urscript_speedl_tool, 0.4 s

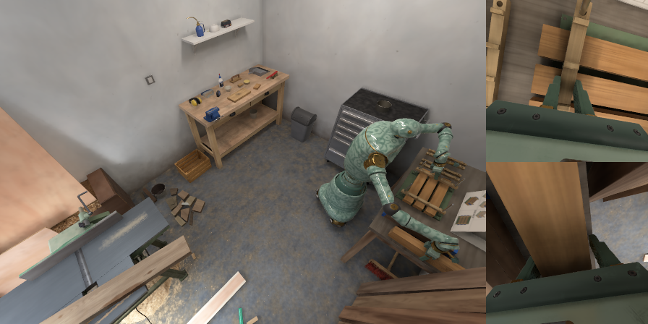R 1034 1394 370, 0 100 1, -72 0 -69, 75. L 1399 1336 904, 26 93 -27, -73 0 -69, 23. Base. Camera 2236, -6 75 66, 100 8 0

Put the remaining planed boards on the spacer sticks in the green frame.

speedl(in_tool([0.001, 0.000, 0.001, 0.00, 0.00, 0.00]), a=5) # right
rq_move(82) # right
speedl(in_tool([-0.006, -0.003, 0.015, 0.00, 0.00, 0.00]), a=5) # left
rq_move(255) # left
set_base([0.000, 0.000, 0.000])
